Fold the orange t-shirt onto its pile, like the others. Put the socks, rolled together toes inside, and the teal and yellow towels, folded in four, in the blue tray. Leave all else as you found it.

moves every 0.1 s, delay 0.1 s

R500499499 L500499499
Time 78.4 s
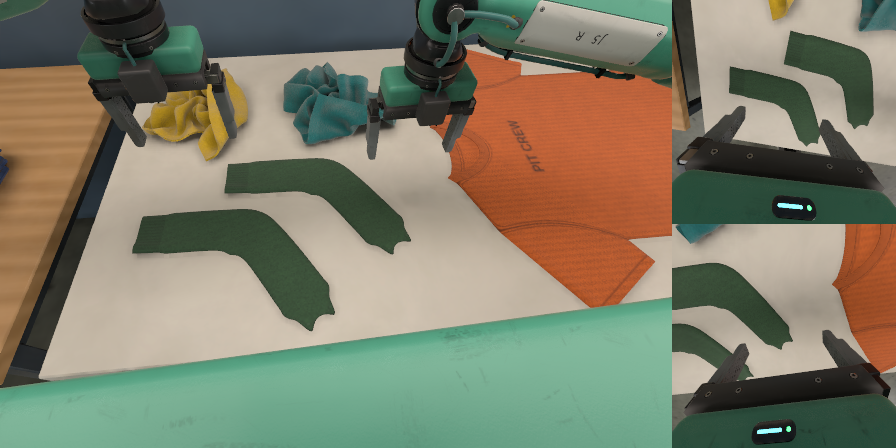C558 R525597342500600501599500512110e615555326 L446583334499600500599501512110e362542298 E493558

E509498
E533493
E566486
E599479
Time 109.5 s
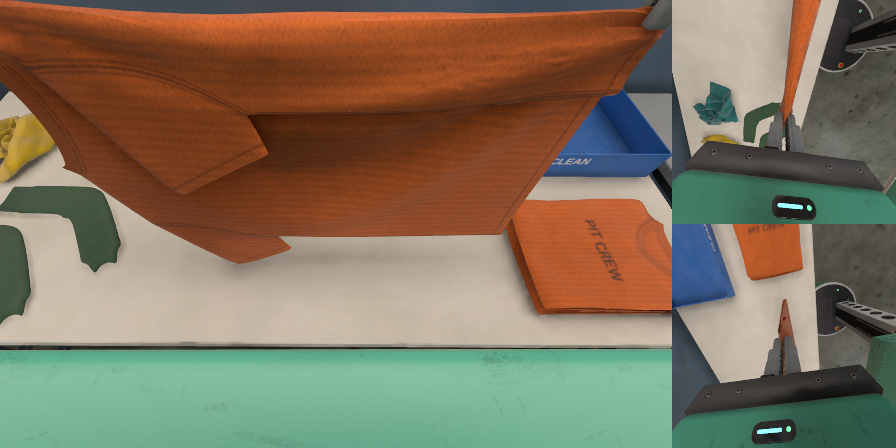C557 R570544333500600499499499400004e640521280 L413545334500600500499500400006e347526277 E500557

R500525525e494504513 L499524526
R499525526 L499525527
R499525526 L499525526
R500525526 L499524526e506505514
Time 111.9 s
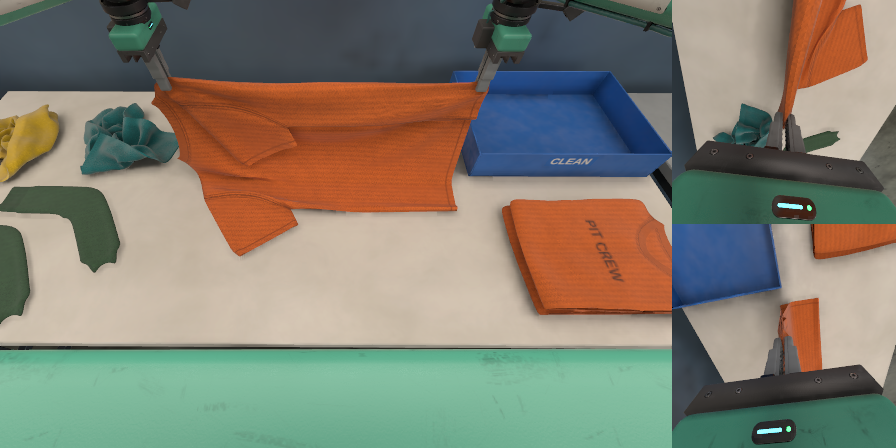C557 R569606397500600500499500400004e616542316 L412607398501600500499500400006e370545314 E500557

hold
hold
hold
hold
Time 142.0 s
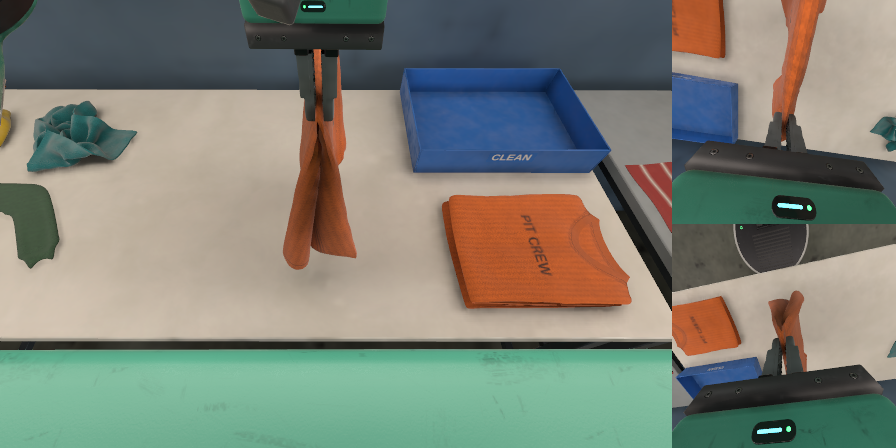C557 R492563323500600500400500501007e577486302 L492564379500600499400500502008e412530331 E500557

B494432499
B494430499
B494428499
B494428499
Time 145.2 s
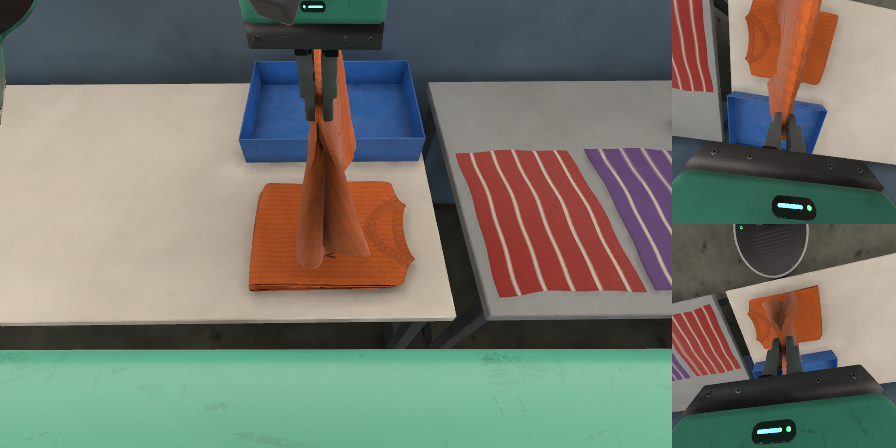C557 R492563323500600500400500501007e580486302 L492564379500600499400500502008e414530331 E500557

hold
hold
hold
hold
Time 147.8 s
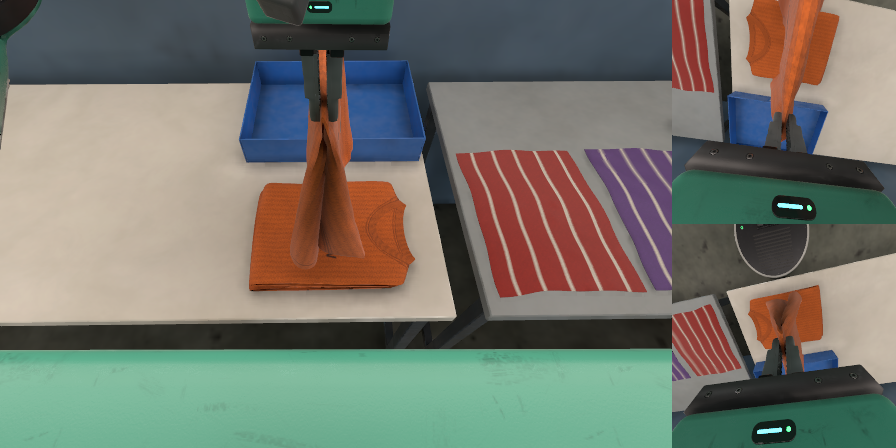C557 R494563323500600500400500501007e583487301 L495564379500600499400500501008e417531332 E500557

R539501498 L539501498
R537502497 L536501498501499500500e535498502
R535501497500499499500 L534500498e535497500
R534501497 L534500497e536499499
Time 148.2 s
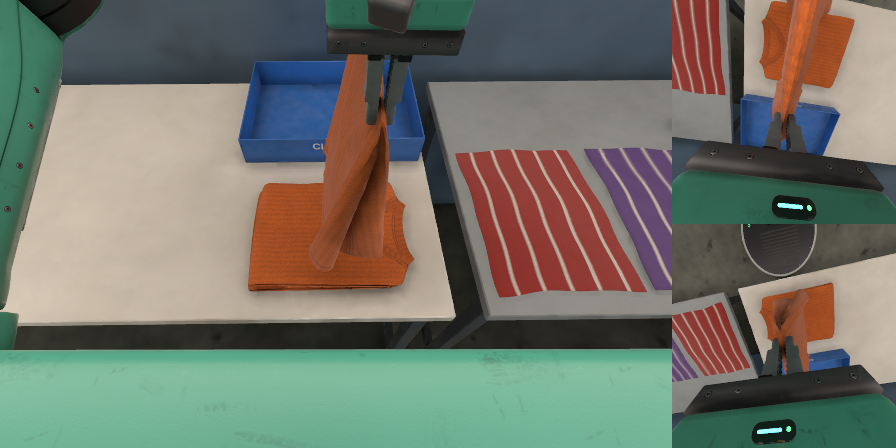C557 R510564323499600500400499501007e597490297 L510565378500600499400500501008e430530333 E500557

R534501498 L534501497e537501498
R536501498 L535501498e539502497
R536501498 L535501498e540502495
R535501497 L534501498e540502493
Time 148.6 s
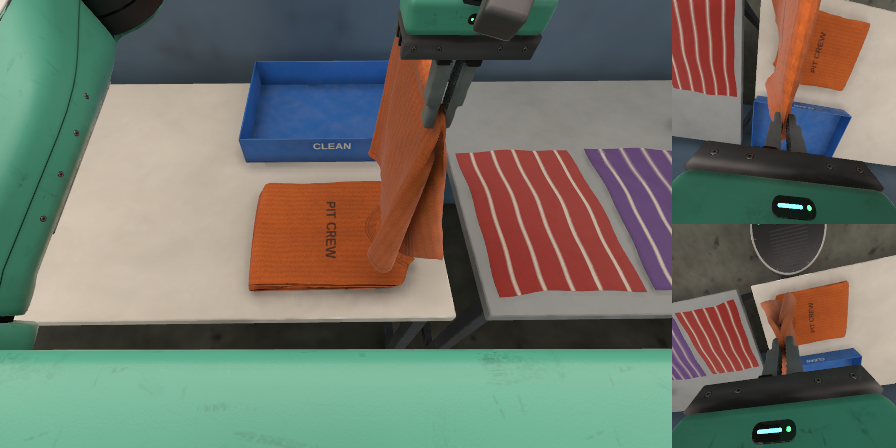C557 R526565322500600500400500500007e612494291 L526566378500600500400500501008e446530332 E500557

R533502497 L532501498e540503491
R524505498 L524504498501499499500e531504494
R516508499 L516509499
R511510499 L510510500
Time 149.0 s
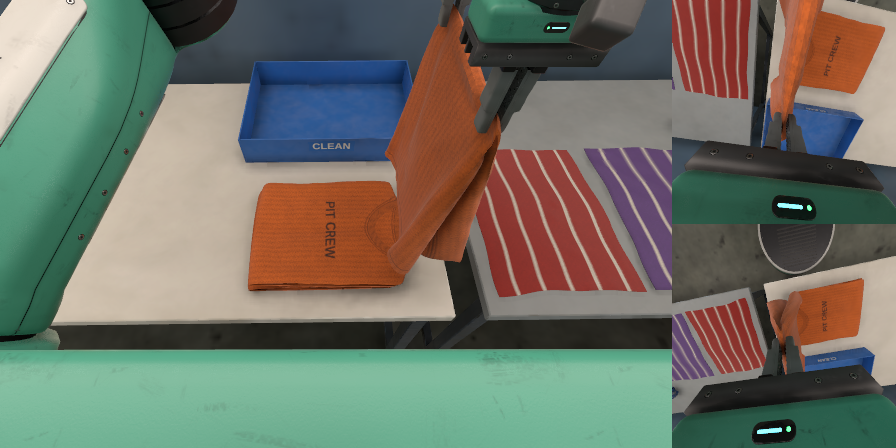C557 R539567322499600500400499500007e623500284 L539567377500600500400500500008e460531329 E500557

R510511499 L510511500
R512510499e509508496 L512510499
R511510498 L511510498
R502511498 L501511498
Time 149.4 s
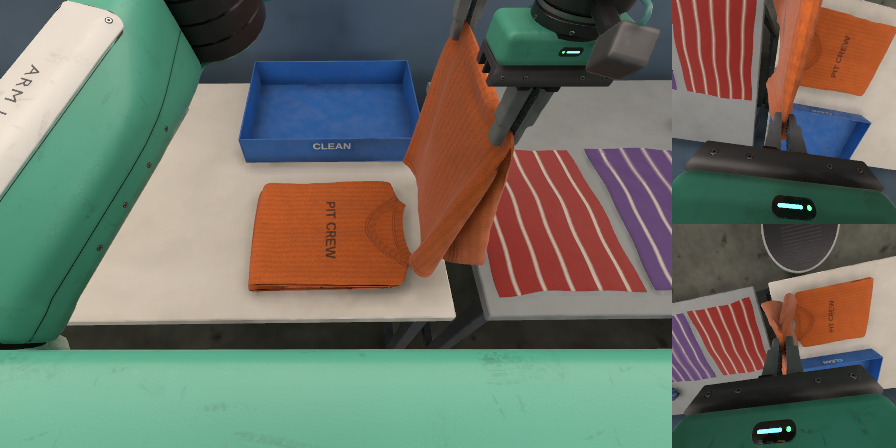C557 R545572322500600500400500500007e628504282 L545573377500600500400500500008e467534327 E500557

R491511498 L490512499
R484511499 L484512500
R483512499 L483511499
R486512498 L486511498
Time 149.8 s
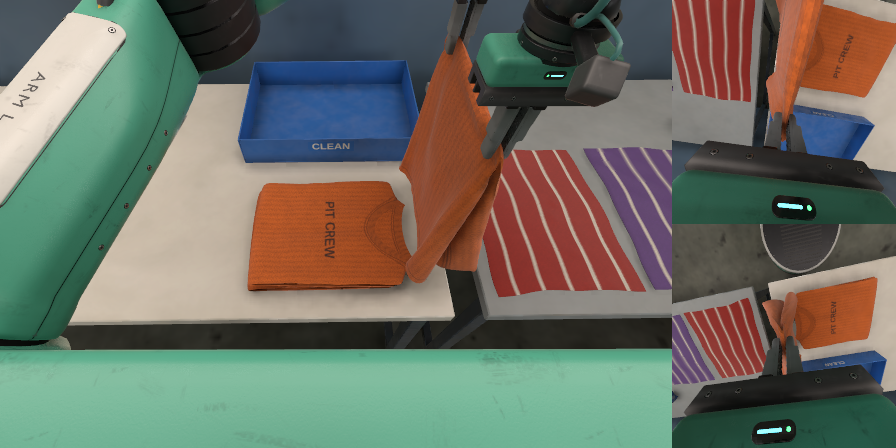C557 R543577322500600500400500500007e626505285 L543578377500600500400500500008e463537330 E500557

R488512497 L488511497
R487511498 L487511498
R486511498 L485511499e487505505
R484512499500500499500 L483512499500500499500e484504505
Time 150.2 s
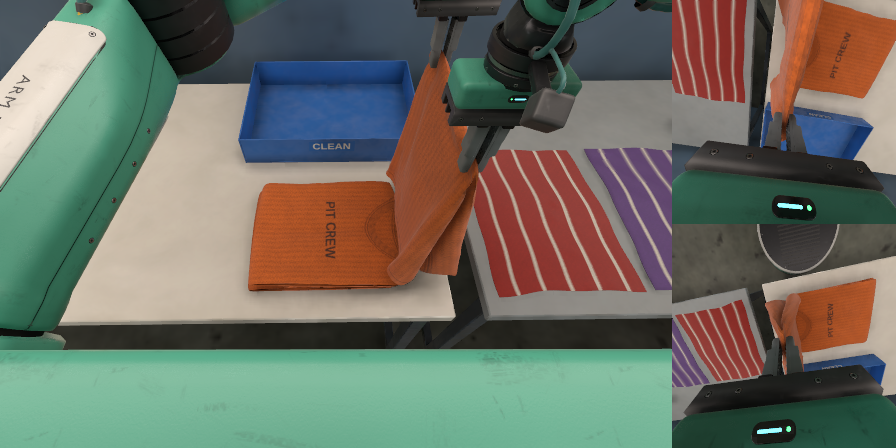C557 R538583322500600500400500500007e621504291 L538583377501600500400501500008e455540333 E500557

R483512498500500497500 L482511499500500497500
R482511498500500496500e474492517 L482512498500500497500
R482511498500500496500e474493517 L483511498500500497500
R483512498501500497500e475496517 L483511498500501497500
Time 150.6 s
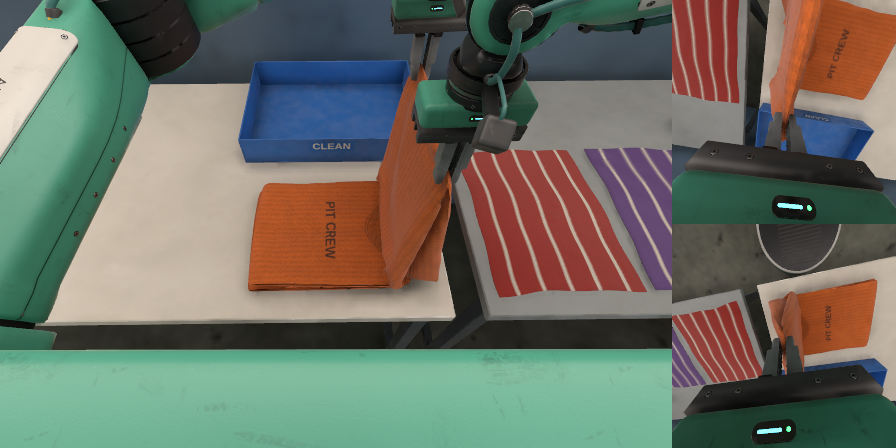C557 R531588322504600500400504500007e613502297 L531589377503600500400503500008e446542335 E500557

R483512498501500497500e475498517 L483511499500501496500
R483512498500500497500e474499517 L483512499500500496500
R482512499500500497500e472500517 L482512499501500497500
R479516499500500497500e469502519 L478516499501500497500
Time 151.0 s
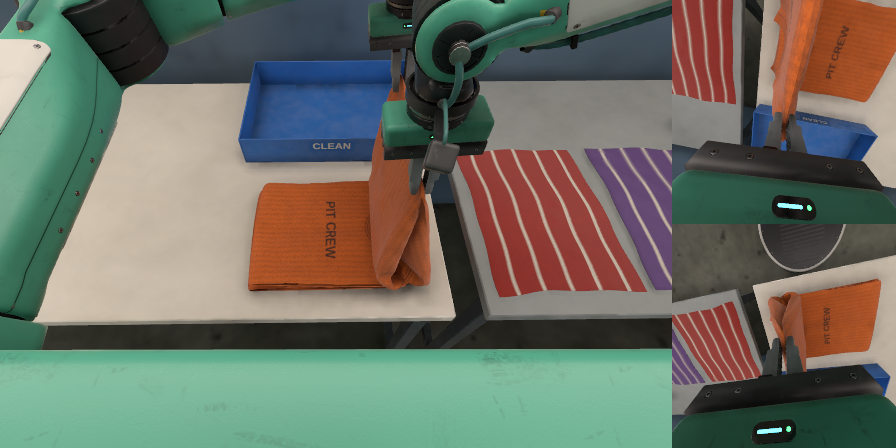C557 R524594322508600500400508500007e602500304 L524595377509600500400509500008e435546336 E500557

R475520498500500498500e465505522 L474519499500500497500
R472522498500500498500 L472521499
R472522498500500498500 L473522499500500498500
R473522498500500498500 L473522499500500497500
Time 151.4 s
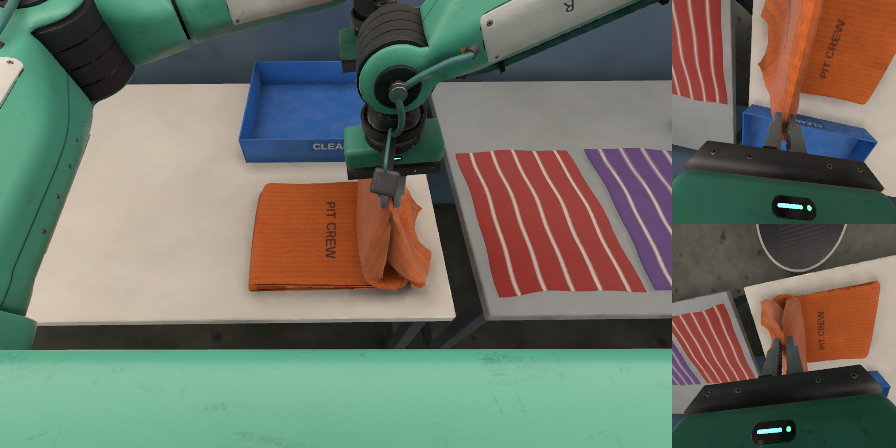C557 R514603322512599500401512500007e587501313 L514603377512599501401512500008e423551336 E500557

R474521498500500498500 L473521499
R474521498500500498500 L474521499500500498500
R474522498501500498500 L474522498500500498500
R474522498501500498500 L474522498500500498500e475513493
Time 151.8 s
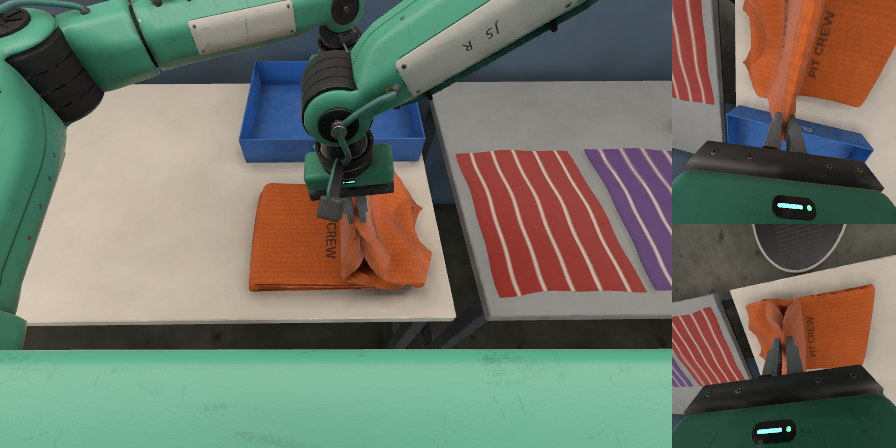C557 R503612322516599500401516500007e571506320 L503613377516599500401516500008e411558335 E500557

R474522498500500498500 L474521499501500498500e477512493
R474522499500500498500 L474522499501500498500e477513492
R476520498500500498500 L476521499500500498500e479512492
R485512498 L485512499e488507495
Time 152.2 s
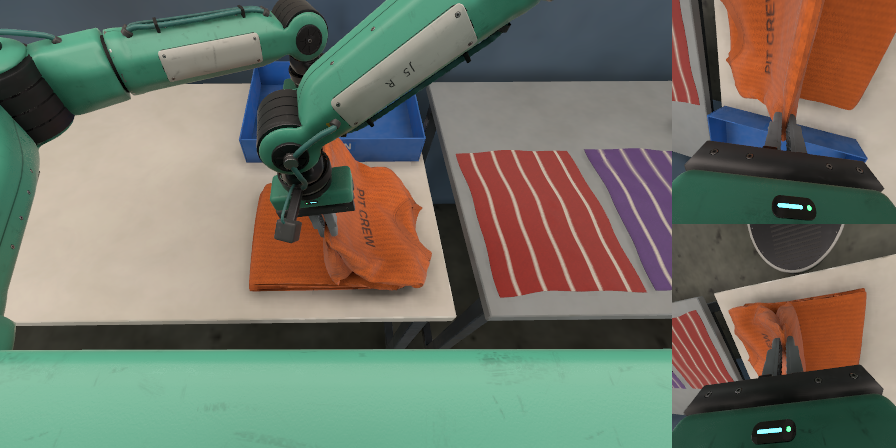C557 R492622322519598500402519500007e555512325 L492623377519598501402519500008e400564331 E500557

Le498505499
hold
hold
hold
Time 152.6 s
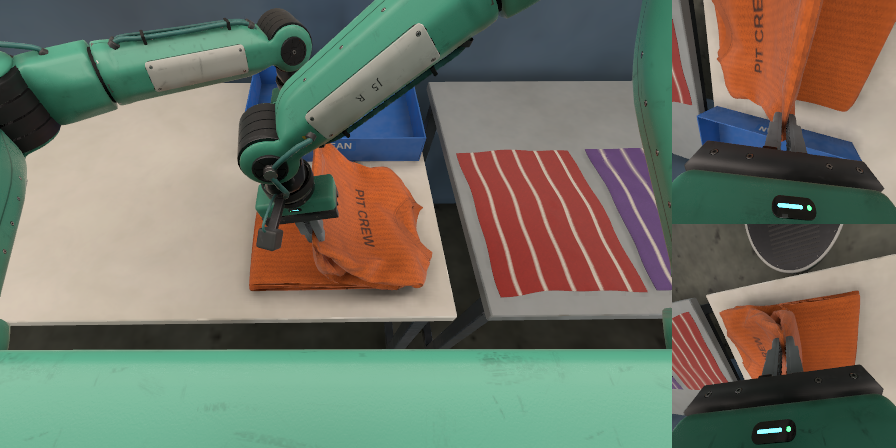C557 R488625321520598500402520500007e550515326 L488626377520598500402520500008e396565330 E500557

hold
hold
R501499499
hold
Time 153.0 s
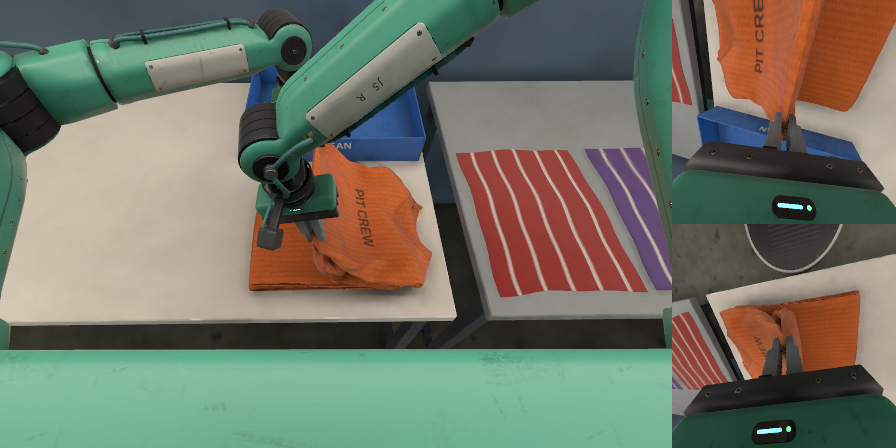C557 R488625321520598500402520500007e550515326 L488626377520598500402520500008e396565330 E500557

hold
hold
hold
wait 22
R491508499500500498500 L491507499500500498500
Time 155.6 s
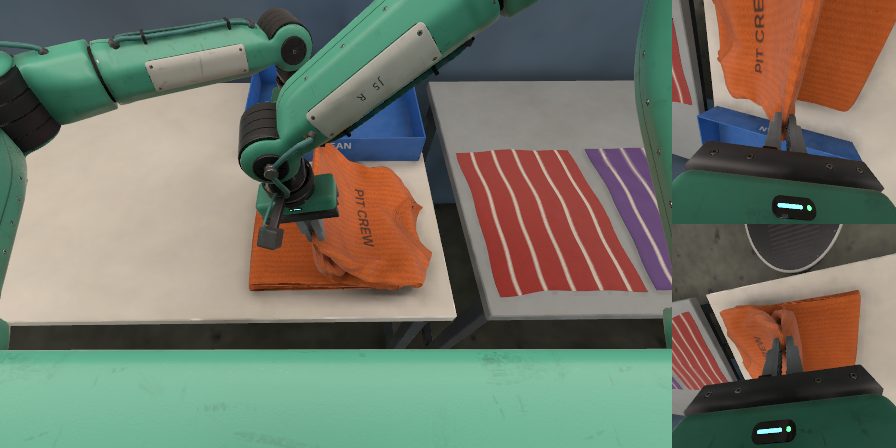C557 R488625322520598500402520500007e550515326 L488626377520598500402520500008e396565330 E500557

R482517498500500496500 L482516499501500496500
R477521498500500495500 L476521499501500495500
R477520498501500496500e471525505 L477520499500500495500
R479520498501500496500e479536509 L479519499500500495500
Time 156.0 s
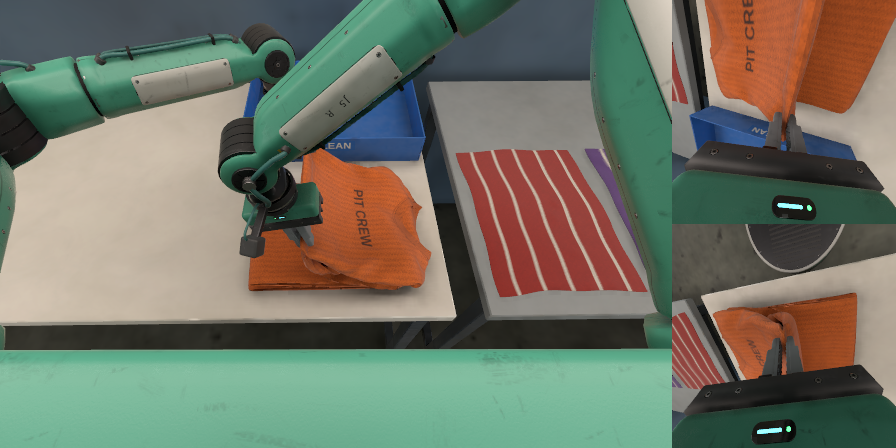C557 R482631322525597500403525500007e540520327 L482632377524597501403524500008e389569326 E500557

R480520498500500496500e485545511 L480519499500500496500
R480520498500500496500e486550510 L480520499500500496500
R479520498500500496500e486550507 L479519500501500496500
R478520498500500496500e484550503 L478520499501500496500
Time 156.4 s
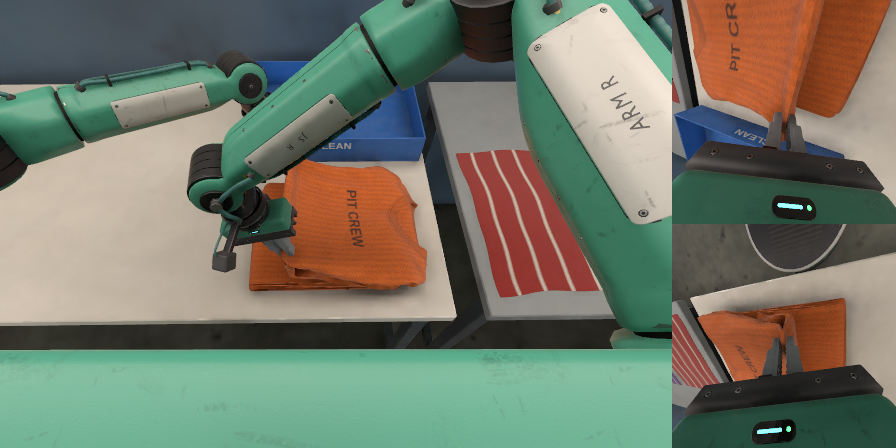C557 R472641322531595501405531500007e532538331 L472641377531595500405531500008e381575321 E500557

R478520498501500496500e484550500 L478520498501500496500
R479520498501500496500e483549497 L479519499500500495500e493507494
R480519498500500496500e483547494 L480518499500500496500e489512488
R485515498e487536494 L484514499e492513490
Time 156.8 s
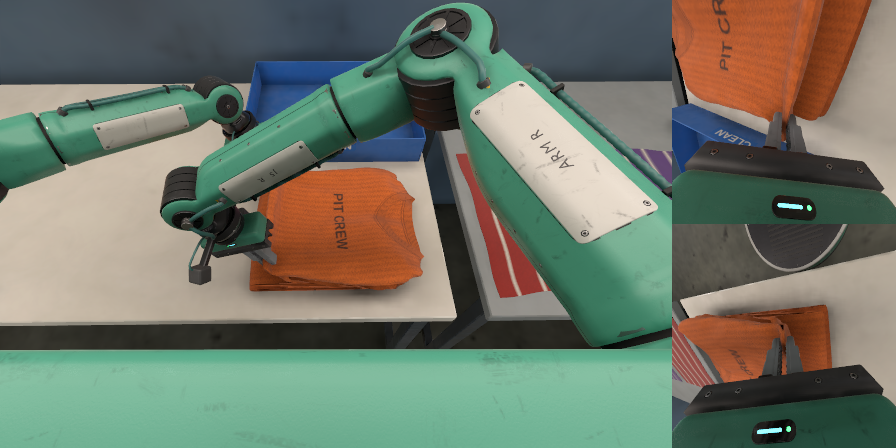C557 R463650322537593501407537500007e526559331 L463651377537593501407537500008e375580315 E500557

R489510499e492524495 L489510498e496508495
R492507499e492514496 L492506500e498503497
R493508499e491510495 L492507499e499505498
R492508499e490508495 L491507499e498504497
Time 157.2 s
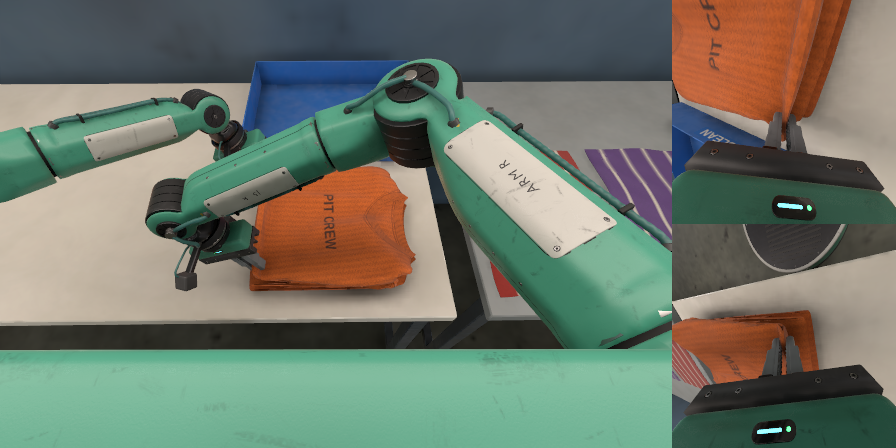C557 R457655322539592501408539500007e521569329 L457656377539592501408539500008e371583312 E500557

R492507498e490508495 L491507499e499503498
R495504499 L495504500
hold
L501500499
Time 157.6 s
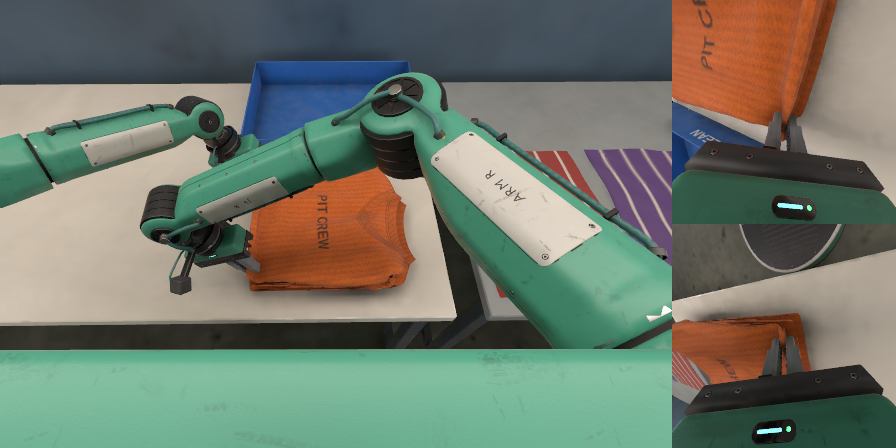C557 R454658322539592501408539500008e518572327 L454659377539592501408539500008e370584310 E500557

hold
L501500499
hold
hold
R501499499500500500500
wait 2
R501500498
R501500498500500500520 L501500499500500500519
R499500499 L500500499
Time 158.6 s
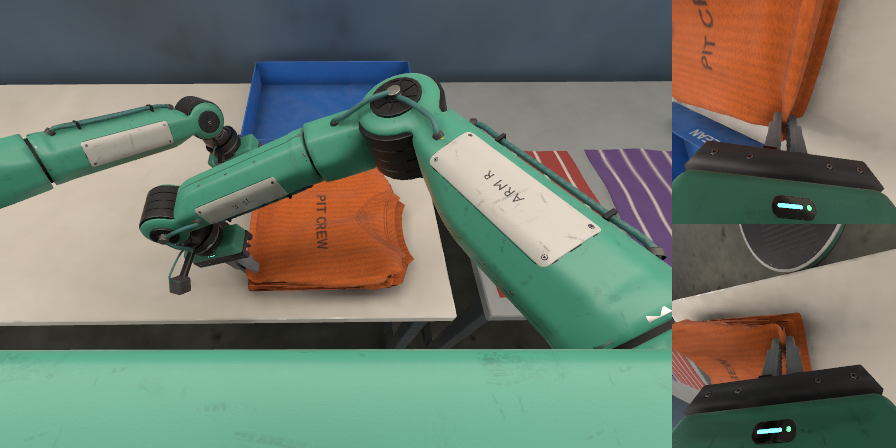C557 R454658322539592501408539500007e518572327 L454659377539592501408539500008e370584310 E500557

R497498499500500500521 L498497499500500500508
R493489499 L493489498
R489481499500500501503 L488481498
R486478499e495504497 L487477498
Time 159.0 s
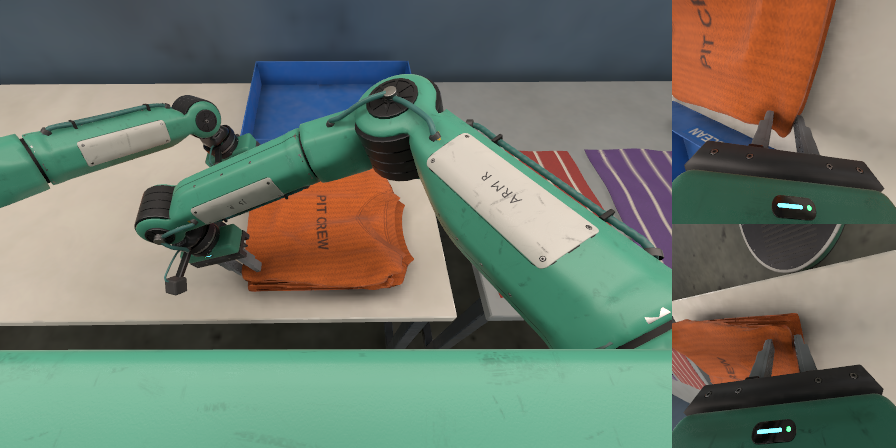C557 R452657321540592501408540500030e516571326 L452657377539592501408539500031e369583309 E500557

R489477500500499501503e499515498 L487477499500499501506
R502476503498493503500e511507505 L489478498498493503500
R514475506497487505504 L490479497496487505504
R518475507496484506500 L491479496496484506500
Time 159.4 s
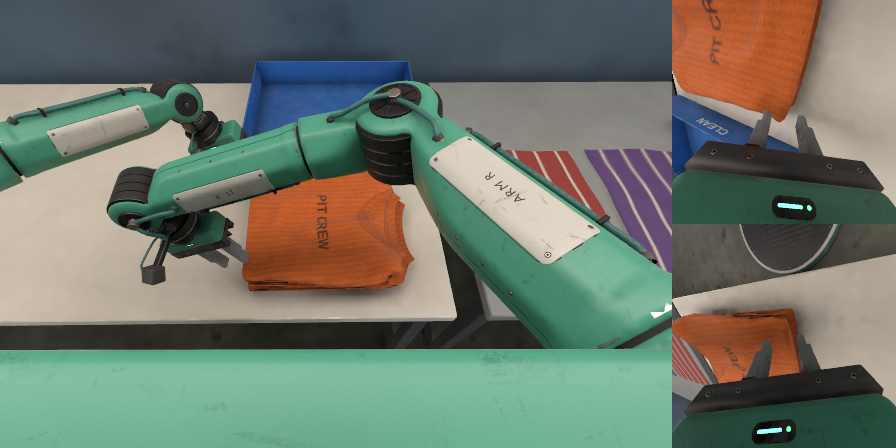C557 R448647322537593501407537495036e518573327 L446648377537593502407537495037e365578307 E500557

R518475506496484506504 L490479496496484506503
R517474506496484506500 L489479495495484506500
R516475507495484506503 L489480496495484506504
R517475507495484506500 L490480496495484506500e499484502
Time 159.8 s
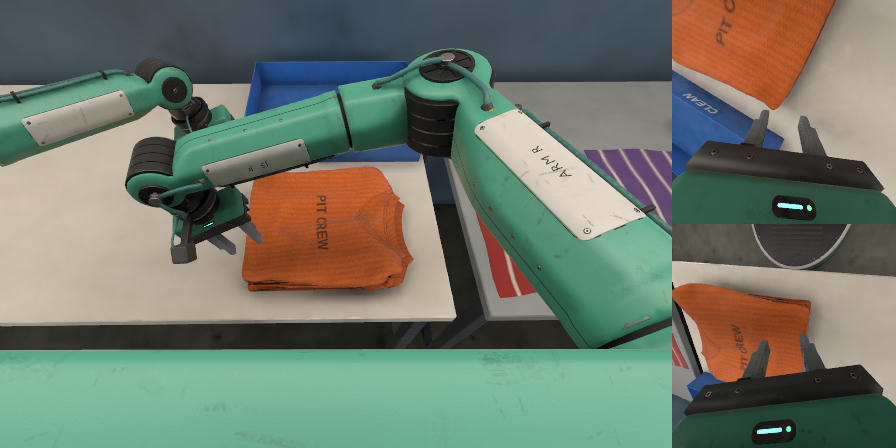C557 R455636325528596504408528471044e531566332 L441640375528596504409528471044e362573306 E500557

R518475506496484506504 L490479496496484506504e499486501
R518474506496484506500 L490479495496484507500e500487502
R517474506495484506504 L490479494495484507503
R517475506495484506500 L489479495495484506500
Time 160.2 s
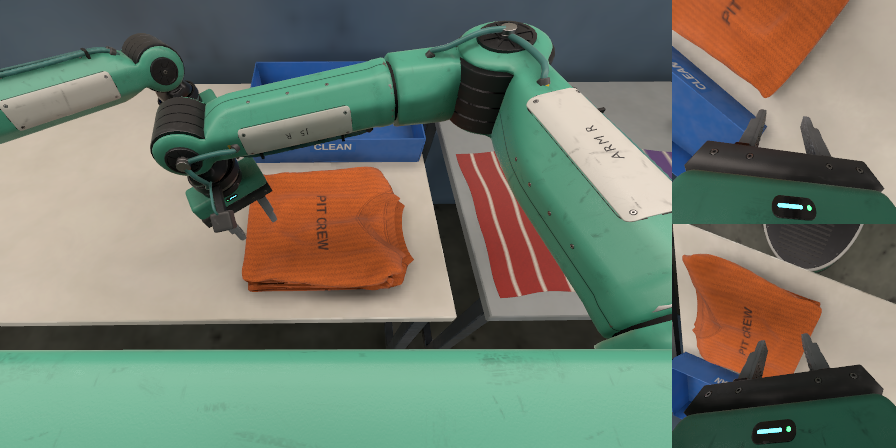C557 R462625328518598503416517448051e544560336 L436631374518598503416517448052e361566306 E500557

R515476505496486506500 L491481496496486505500
R509486502498492504500 L495489496498492503500
R504495500
hold
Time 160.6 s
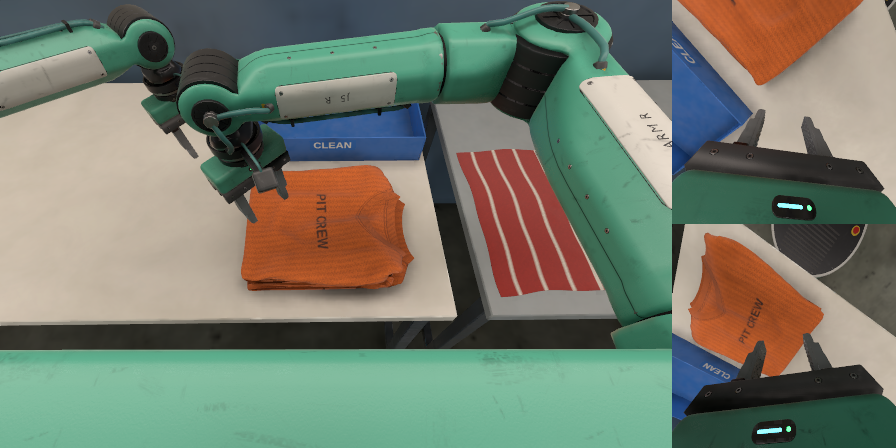C557 R468615331510600501427507432055e555557337 L432623372511599501427508432055e360561305 E500557

hold
hold
hold
R501500499 L502499499
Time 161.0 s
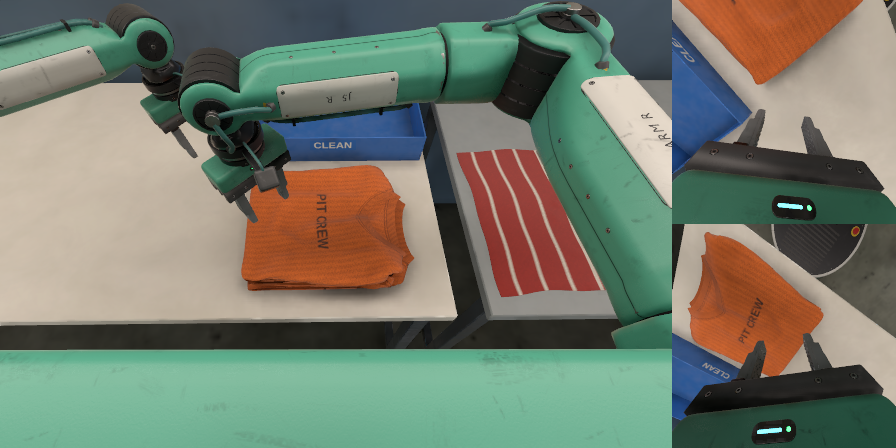C557 R468616331510600500427507432055e555557336 L432623372511599501427508432055e361561305 E500557

R500500500 L502499500
L501499500
R501499499
hold
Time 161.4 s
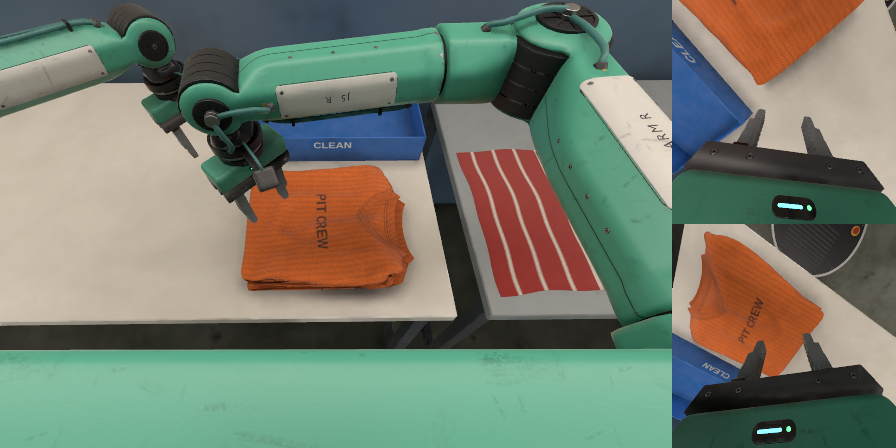C557 R468616331510600500427508432055e555557336 L432623373511599501427508432055e361561306 E500557

hold
B500501500
B500503500
B500507500
B500511500
